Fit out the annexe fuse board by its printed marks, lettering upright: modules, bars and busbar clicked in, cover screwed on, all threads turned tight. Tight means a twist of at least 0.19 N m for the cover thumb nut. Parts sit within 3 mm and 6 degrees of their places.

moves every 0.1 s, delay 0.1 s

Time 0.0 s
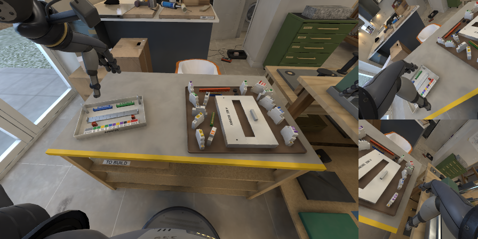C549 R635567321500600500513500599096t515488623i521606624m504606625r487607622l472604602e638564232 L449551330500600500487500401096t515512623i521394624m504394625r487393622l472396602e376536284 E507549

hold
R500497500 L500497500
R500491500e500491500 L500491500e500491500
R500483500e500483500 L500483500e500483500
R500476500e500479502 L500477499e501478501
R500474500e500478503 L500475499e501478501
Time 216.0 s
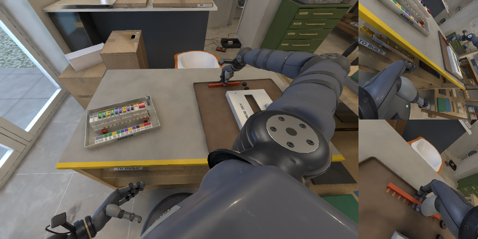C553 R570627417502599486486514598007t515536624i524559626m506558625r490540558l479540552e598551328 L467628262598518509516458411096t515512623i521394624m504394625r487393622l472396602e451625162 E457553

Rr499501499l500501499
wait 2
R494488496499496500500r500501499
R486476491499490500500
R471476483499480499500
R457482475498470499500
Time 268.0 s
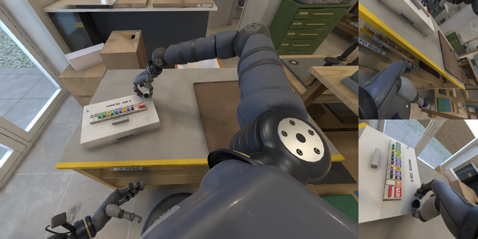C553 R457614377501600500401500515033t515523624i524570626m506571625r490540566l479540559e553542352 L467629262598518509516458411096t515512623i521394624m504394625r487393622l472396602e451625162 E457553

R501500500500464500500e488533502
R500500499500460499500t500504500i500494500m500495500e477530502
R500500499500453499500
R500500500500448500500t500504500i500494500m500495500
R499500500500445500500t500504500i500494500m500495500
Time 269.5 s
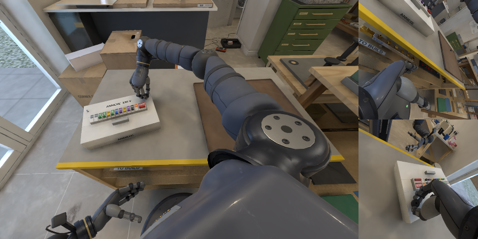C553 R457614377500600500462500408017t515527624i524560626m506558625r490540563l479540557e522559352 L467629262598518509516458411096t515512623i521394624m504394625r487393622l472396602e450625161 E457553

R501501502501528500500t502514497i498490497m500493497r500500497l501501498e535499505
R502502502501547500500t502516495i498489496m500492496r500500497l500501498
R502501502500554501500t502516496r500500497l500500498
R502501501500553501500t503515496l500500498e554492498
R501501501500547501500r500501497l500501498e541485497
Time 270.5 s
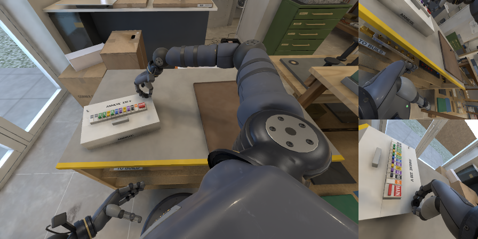C553 R457615378500600500405501531017t514528624i524560626m506559625r490542557l478542552e556551352 L467629262598518509516458411096t515512623i521394624m504394625r487393622l472396602e450625161 E457553

R501501499501535500500t504515496i498488496m499492497r500501499
R501500499501537500500
R501500499500539500500e484499503
R500501499500545500500
R500500500500553500500
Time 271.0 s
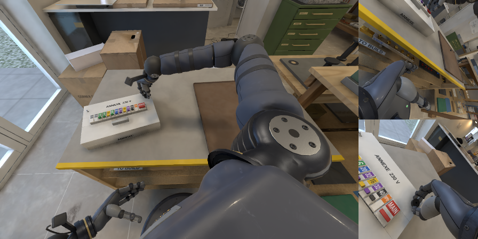C553 R458615378500600500450501587016t514528624i525560626m506558625r490543556l478542551e549549353 L467629262598518509516458411096t515512623i521394624m504394625r487393622l472396602e450625161 E457553

R500500500501556500500e454501504
R500500500501557500500
R500500499501557500500t504517495m500495498
R499500499500557499500e449508494
R499500500500557499500e450502491
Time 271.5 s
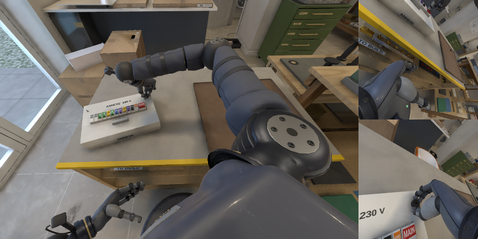C553 R458615378499600500542500591016t514527624i524559626m506558625r490543556l478542551e530552354 L467629262598518509516458410096t515512623i521394624m504394625r487393622l472396602e450625162 E457553

R499501499500557499500e451490489
R500501499500557499500t507517495e453481486 Le500501500
R500500500501555499500t506515497i498491497m500495498e457482483
R499500501501537500500t502506499i499496499m500498499e473490488
Rt499500500i500501500m500501500
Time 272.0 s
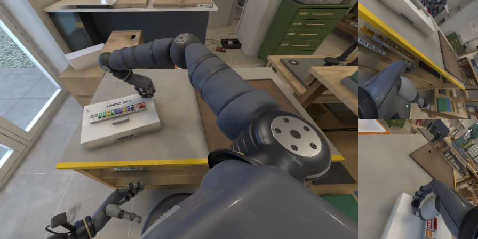C553 R459615377501600500600499508017t513527624i525559626m506559626r490543556l478542551e503546347 L467629262598518509516458410096t515512623i521394624m504394625r487393622l472396602e451625162 E457553

R499500502500501500500t500498500i500501500m500501500
R499500501500497500500t501497500i500503500m500502500
R499500501500480500500t501496500i500504500m500503500
R500500501500458500500t501494500i500510499m500511499r500500503l501498502e521482508
R500500501500447500500t501498500m500512499r500499504l500499503
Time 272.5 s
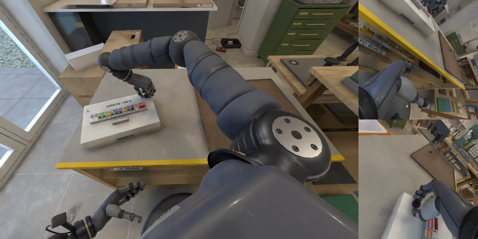C553 R458615378500600500592500538028t513521624i525565626m506565626r490542557l478542552e507542348 L467629262598518509516458411096t515512623i521394624m504394625r487393622l472396602e451625161 E457553

R500500500500444500500t502501500i499506500m500508499r500497504l501498505e535480509
R499500499499444500500m500501500r500499505l500499503
R499499499499445500500t501502500i499500500e542486507
R499499499500445500500r500500504l500500502
R500500499499445500500r500500502e552504506
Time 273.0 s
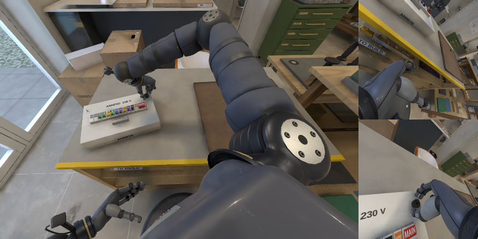C553 R458614378501600500512500599033t515523624i523570625m506571625r490541564l478540557e529534352 L467628262598518509516458410096t515512623i521394624m504394625r487393622l472396602e450625162 E457553

R500501499499445500500r500500502
R500501500500445500500l500500502
R500500500500452501500
R500499500499461501500
R500500500499466500500l501499501e512499498
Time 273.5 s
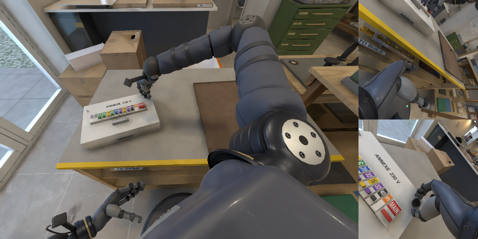C553 R458615377501600500427501568033t515523624i523570625m506571625r490541566l478540559e550538352 L467629262598518509516458411096t515512623i521394624m504394625r487393622l472396602e450625161 E457553

R500500501499468500500
R500500501500470500500
R500500501500471501500e507519501
R500500500500471501500e506531502
R500501500500468500500e501534502
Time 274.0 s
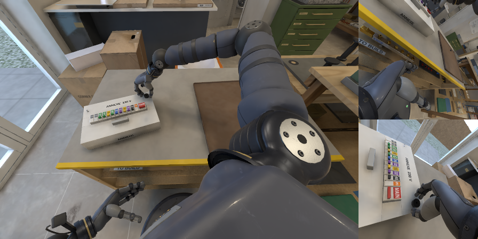C553 R457614378500600500403500523033t515523624i523570625m506571625r490541566l479539560e553540352 L467629262598518509516458411096t515512623i521394624m504394625r487393622l472396602e451625162 E457553

R500500500500464500500e492535502 Le499501500
R500500499500462500500t500501500i500499500m501499500e483536502
R500500500500457500500t500504500i500496500m501496500
R500500500500451500500m500496500
R500499500500447500500t500504500i500496500m500496500
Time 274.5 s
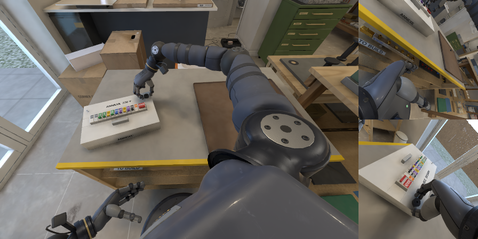C553 R458615378500600500412500452028t515525624i523568625m507568625r490541566l479539560e547558353 L467629262598518509516458411096t515512623i521394624m504394625r487393622l472396602e450625161 E457553

R500499499500445500500t500503500i500496500m500496500
R499499499500458500500t500503500i500496500m500496500
R499498500501481499500t500503500i500496500m500495500
Rt500499500i500496500m500495500
Ri500498500m499500500
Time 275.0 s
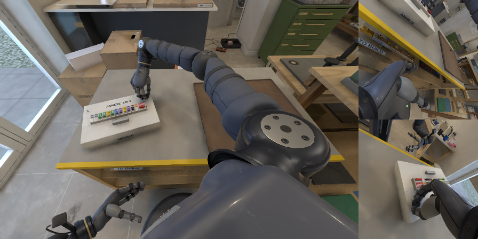C553 R458615377500600499462499407020t515527625i524562626m507563626r490541566l479539560e522560352 L467629262598518509516458411096t515512623i521394624m504394625r487393622l472396602e450625161 E457553

Rt500507498i500498499m500497498l500500499
Rt501514497i499495498m500494497r500500497l500500497
R501500501500500500500t501516496i499493498m500493497l501500497
Rt501514496i499493498r500500497
Ri499492497m499492497r500500497l501501497
